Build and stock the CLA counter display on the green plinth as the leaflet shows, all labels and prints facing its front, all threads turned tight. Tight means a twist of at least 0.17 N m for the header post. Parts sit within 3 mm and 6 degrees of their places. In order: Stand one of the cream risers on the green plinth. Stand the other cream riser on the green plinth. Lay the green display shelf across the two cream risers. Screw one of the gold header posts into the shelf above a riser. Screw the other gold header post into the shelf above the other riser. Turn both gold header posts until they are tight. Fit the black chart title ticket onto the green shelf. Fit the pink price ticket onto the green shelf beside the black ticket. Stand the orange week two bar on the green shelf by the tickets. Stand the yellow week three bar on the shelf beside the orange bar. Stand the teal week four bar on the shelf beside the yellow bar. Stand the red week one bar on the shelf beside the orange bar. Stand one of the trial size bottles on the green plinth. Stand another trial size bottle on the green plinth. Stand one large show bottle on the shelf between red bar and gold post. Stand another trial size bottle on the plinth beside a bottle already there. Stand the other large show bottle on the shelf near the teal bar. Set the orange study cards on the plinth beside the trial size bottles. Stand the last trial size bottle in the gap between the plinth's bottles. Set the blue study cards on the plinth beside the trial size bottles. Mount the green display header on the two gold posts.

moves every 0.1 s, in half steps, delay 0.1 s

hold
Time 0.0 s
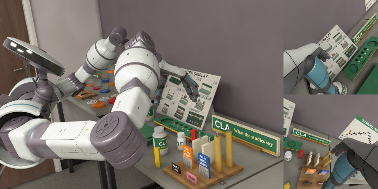C517 R521606565500600500598500517119t521486652i530630654m506630655e476594454 L491616711499600500401500483119t522514652i530370654m506370654e383629748

hold
Li501500500m501500500
Li503500500m502500500
Li503500500m503500500
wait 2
Li501500500
hold
Li500501501
R498498486500498500500 Lt500497501i500506501m500504500
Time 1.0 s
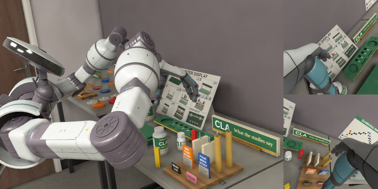C517 R521606565500600500598500517119t521486652i530630654m506630655e476594454 L491616711499600500401500483119t522514652i534370654m509370654e383629748

R497496461500494500500 L500502500t500493501i500510501m500507500
R493492431500488500500 Lt500490501i500510500m500510500
R490490406500484500500 L498498498t500490500i500506498m500510500
R488490390500482500500e416524411 L500496498t500490500i500506499m500511500
R488490386500482500500e410524414 L500496498t500490500i500507500m500511500
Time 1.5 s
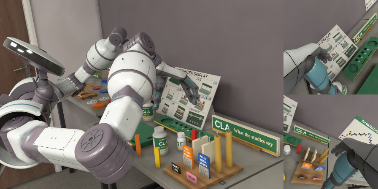C517 R519604547500600500596500528119t521486652i530630654m506630655e463598439 L491616711500600500401500483095t522500653i533385654m509384654e383629748

R488492388500482500500e409526422 L500498500t500489500i500509500m500511500
R489498394500482502500e412528431 L500498500t500489500i500510500m500511500
R493500410500484502500e424520446 L500496502t500489500i500511500m500511500
R494506433500488500500 L500496500t500489500i500511500m500511500
R497508461500494500500 Lt500490500i500511500m500510500
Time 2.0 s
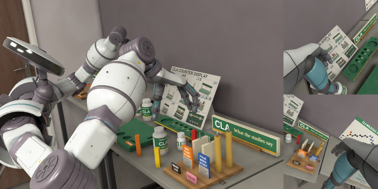C517 R516604522501600500591499542119t521486652i530630654m506630655e442604423 L490615711500600500401500483061t522483653i533401655m509402654e384629748

Lt500491500i500511500m500510500
R500502498 Lt500491500i500511500m500510500
Lt500491500i500510500m500510500
R500500500 Lt500491500i500505500m500505500
Lt500497500i500503500m500504500
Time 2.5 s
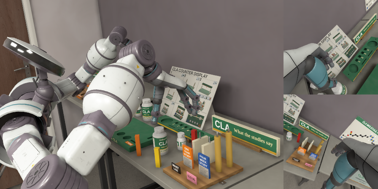C517 R516604520501600500590499543119t521486652i530630654m506630655e440605422 L491615711499600500401500483031t522468653i533417655m509417655e384629748

Lt500497500
Lt500498499i500502499
L508504487500504500500t500492498i500505499m500504499
L516512466500508500500t499500500i501500500m501500500
L530520439500516500500t500497500i500501500m500502499
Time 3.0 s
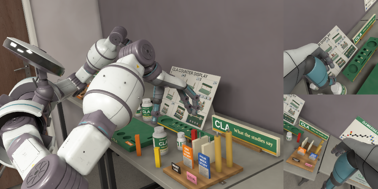C517 R516604520501600500591500542119t521486652i530630654m506630655e440605422 L492616708500600500401500485022t522463652i534421654m509420654e386630748

L540522418500522500500t500502501i500498500m500498500
L546522405500524500500i500499500
L547522401500526500500
L547522399500526500500
L549522399500526500500
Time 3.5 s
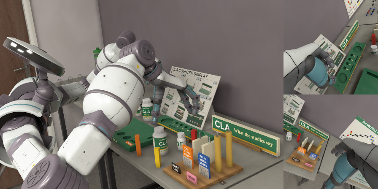C517 R516604520500600500591500542119t521486652i530630654m506630655e440605422 L503621685499600501400499507026t521465653i534419654m509419654e406638741

L549522399498526500500
L549522399498526500500e576518459
L547524401500526500500
L547522401500526498500
L547524399498526498500
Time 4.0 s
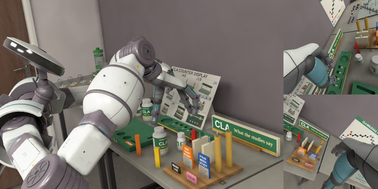C517 R516604520500600500591500542119t521486652i530630654m506630655e440604422 L515627659499600501404499529026t522465653i534419654m509419654e427642729

L549524399498526498500
L549524401500526500500
L547522401500526500500
L547522401498526500500
L547524399498526498500
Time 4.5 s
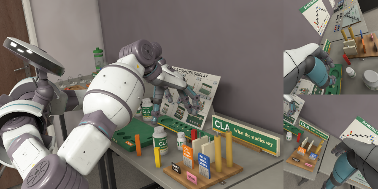C517 R516604520500600500591500542119t521486652i530630654m506630655e440604422 L527633634499600501414499551026t522465653i534419654m509419654e445646714

L549524401500526498500
L549524401500526498500
L549522401498526498500e553502432
L547524399498524498500e551500432
L547524401498524498500
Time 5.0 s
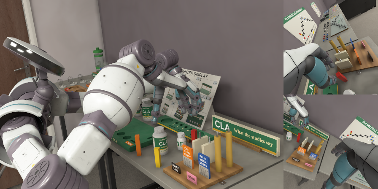C517 R516604520500600500591500542119t521486652i530630654m506630655e440604422 L540639608500600501428499569026t522465653i534419654m509419654e459647696

L547526401500526500500
L548526403500526498500
L546526405500524498500
L538526418498520498500
L530522437498516498500
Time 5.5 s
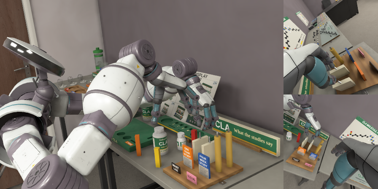C517 R516604520500600500591500542119t521486652i530630654m506630655e440605422 L552647582500600501445499584026t522465653i534419654m509419654e471647675

L519518464498510498500
L508508485
hold
hold
L500502502500500500500
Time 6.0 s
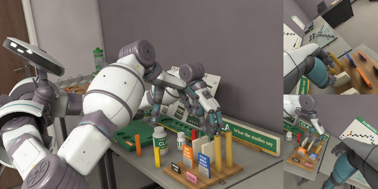C517 R516604520500600500591500543119t521486652i530630654m506630655e440605422 L553648579500600500448500585026t522465653i534419654m509419654e472647671

L500520500
L500542500
L498560502
L500564502
L500556502
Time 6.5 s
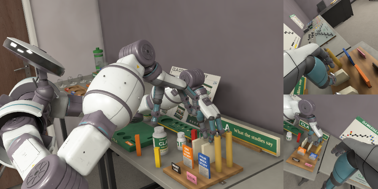C517 R516604520500600500591500542119t521486652i530630654m506630655e440605422 L553659579500600500448500585026t522465653i534419654m509419654e470654672

L500542500500498500500
L498522500
hold
L500500500
hold
Lt500499500m500501500
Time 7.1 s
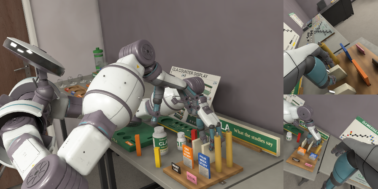C517 R516604520500600500591500542119t521486652i530630654m506630655e440605422 L553665579500600500447500585026t522465653i534419654m509419654e468657672

Lt500495500i500503500m500504500
hold
Lt500496500i500503500m500504500
Lt500496500i500503500m500504500
Lt500496500i500503500m500504500
Lt500496500i500504500m500504500
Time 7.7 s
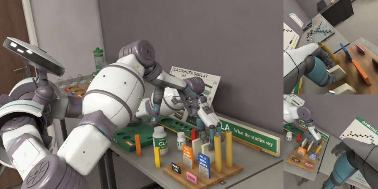C517 R516604520500600500591500542119t521486652i530630654m506630655e440605422 L553665579500600500447500585014t522459653i534424654m509425654e468657672

Lt500501500i500504500m500499500
Li500504500m500499500
Lt500494498i499501499m500503499
Lt501481494i499505498m499509497
Lt503472490i498510496m499513495
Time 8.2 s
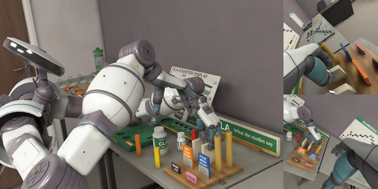C517 R516604520500600500591500542119t521486652i530630654m506630655e440605422 L553665579500600500447500585011t522458653i533427654m509426654e468657672

L500496500t503472489i498512495m499513494
L500474500e506480503
L500446500
L500414500
L498398502t503474490i498513496
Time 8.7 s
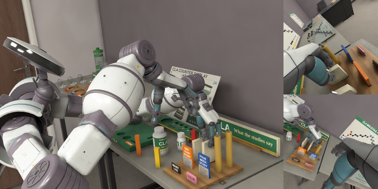C517 R516604520500600500591500542119t521486652i530630654m506630655e440605422 L553658579500600500447500585008t522455652i533426654m509427654e470651672

L495386507
L488388517
L471402537
L455418557e490462547
L442438575500500502500
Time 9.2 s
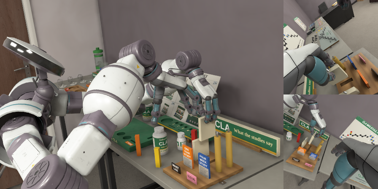C517 R516604520500600500591500542119t521486652i530630654m506630655e440605422 L549631584500600500447500585008t522455652i534426654m509427654e473638676

L435454585
L431472588
L428484590
L428494592
L426504592
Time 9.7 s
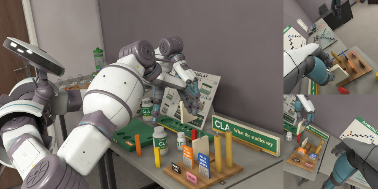C517 R516604520500600500591499543119t521486652i530630654m506630655e440605422 L532622605501600500447501585008t522455652i534426654m509427654e462640695

L428514592
L428520592
L428528590
L429534588e414526578
L433544586
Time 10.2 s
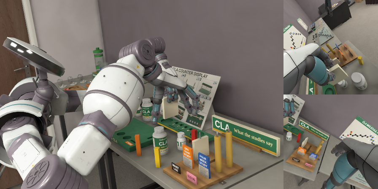C517 R516604520500600500591499543119t521486652i530630654m506630655e440605422 L514626628501600500447501585008t522455652i534426654m509427654e444647714

L435552583
L440566575
L445578568
L457588553
L469592538
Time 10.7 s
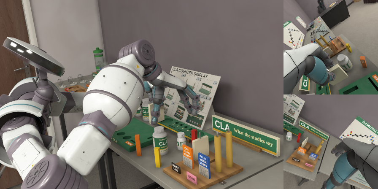C517 R516604520500600500591499543119t521486652i530630654m506630655e440605422 L499641648500600500447500585008t522455652i534426654m509427654e418656730

L483580520
L495560507
L500532500
hold
hold
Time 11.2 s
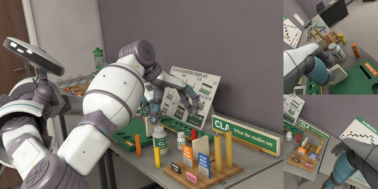C517 R516604520500600500591500542119t521486652i530630654m506630655e440605422 L496657652500600500447500585008t522455652i534426654m509427654e409661732

hold
L498504502496502498500
L498506504495504495500
L498508504t502475490i498513495m499514493
L500508502
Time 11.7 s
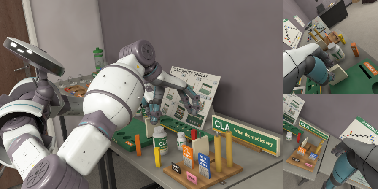C517 R516604520500600500591500543119t521486652i530630654m506630655e440605422 L495657652502600498449503586008t522455652i534426654m509427654e407663732

L500512498498500500500
L500512498
hold
hold
hold
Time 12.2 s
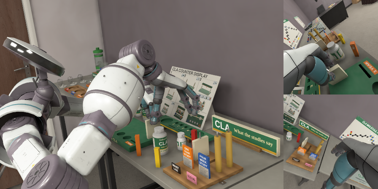C517 R516604520500600500591500542119t521486652i530630654m506630655e440605422 L495660652502600497449504586008t522455652i534427654m509427654e405664732

L500510500
L500520500
L500518500
hold
L500500500
hold
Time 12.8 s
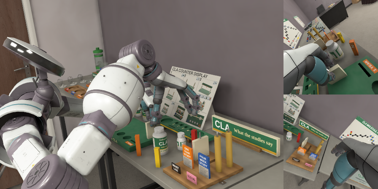C517 R516604520500600500591500542119t521486652i530630654m506630655e440605422 L495663652502600497449504586009t522455653i533427654m509427654e404665732

Lt501481493i498510496m499510495
L500502500t500493498i499503499m500504499
Lt500501500i500499500m500499500
hold
L500500500i500499500m500499500
Lt500501500i500499500m500499500
L500498500t500502500i500497500m500497500
L500496500t500508500i500493500m500493500
L500492500i500494500m500495500
L500476500i500497500
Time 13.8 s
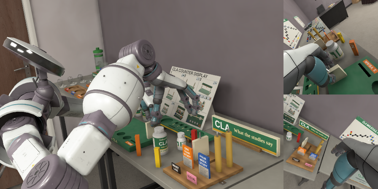C517 R516604520500600500591500542119t521486652i530630654m506630655e440605422 L495661652502600497449504586026t521464653i534418654m509419654e404664732

L500454500
L500426500
L502408496
L514406484
L530422466
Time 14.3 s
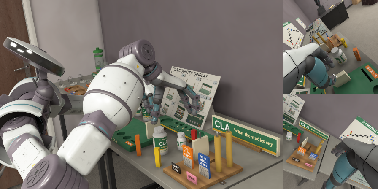C517 R516604520500600500591500542119t521486652i530630654m506630655e440605422 L496643651502600497449504586026t521465653i534418654m509419654e414657731

L550454442
L566482424502500500500
L571502414
L573506412502498500500
L571510414
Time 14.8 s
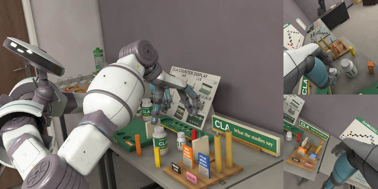C517 R516604520500600500591500542119t521486652i530630654m506630655e440605422 L512638632500600498449502586026t521465653i534418654m509419654e438654717

L571512414
L571516414500500498500
L571518414
L571522414502498498500
L571522416
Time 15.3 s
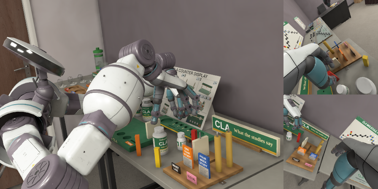C517 R516604520500600500591500542119t521486652i530630654m506630655e440605422 L530642610500600499448500586026t521465653i534418654m509419654e455653699

L569524418
L566524424500500498500
L552526438
L538524454
L521516478
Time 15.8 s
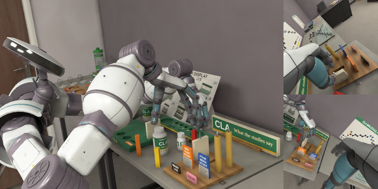C517 R516604520500600500591500542119t521486652i530630654m506630655e440605422 L544648593499600500448499585026t521465653i534418654m509419654e466652683

L509506495
hold
hold
L500500500500500500500e499490508
Le497466528
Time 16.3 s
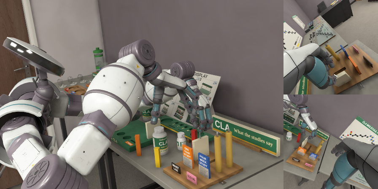C517 R516604520500600500591500542119t521486652i530630654m506630655e440605422 L545649592500600500448500585026t521465653i534418654m509419654e466652682

L500500500e497438544
Le494428552
Le492424547
Le491424543
L500500500e489422539
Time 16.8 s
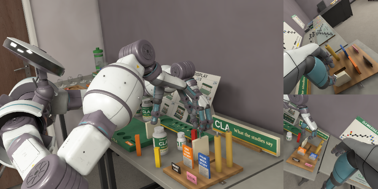C517 R516604520500600500591500542119t521486652i530630654m506630655e440604422 L545649592500600501448499585026t521465653i534418654m509419654e465634693

Le490420533
Le488418529
Le489418523
Le487420521
L500500500e488422515
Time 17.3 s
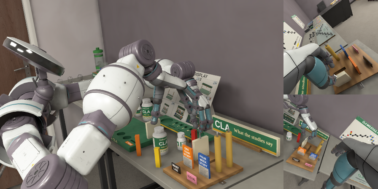C517 R516604520500600500591500542119t521486652i530630654m506630655e440605422 L545649592500600500448500585026t521465653i534418654m509419654e462613700

Le491420505
Le487418504
Le488420501
L498502502e486422496
Le489420489
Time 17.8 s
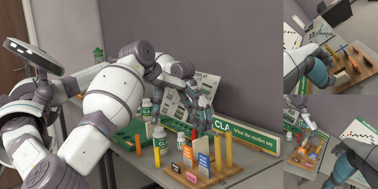C517 R516604520500600500591500542119t521486652i530630654m506630655e441605422 L545649592500600500448500585026t521465653i534418654m509419654e459593700

Le488422486
Le490426481
Le489428478
Le489426472
L500500500500500502500e490432470
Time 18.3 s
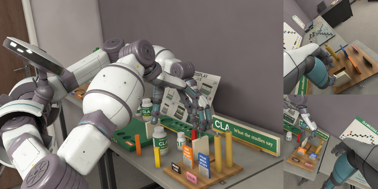C517 R516604520500600500591500542119t521486652i530630654m506630655e440605422 L545649592500600500448500585026t521465653i534418654m509419654e456574695

Le490436469
Le490440467
Le490442465
L500500502e492452469
hold
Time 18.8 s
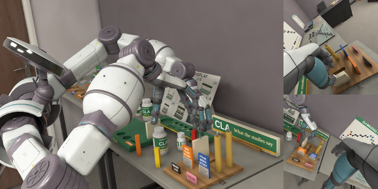C517 R516604520500600500591500542119t521486652i530630654m506630655e440604422 L545649592500600500448500585026t521465653i534418654m509419654e454559687

hold
hold
L502520500e507516505
L500540500e512536514
L500560500e517556522
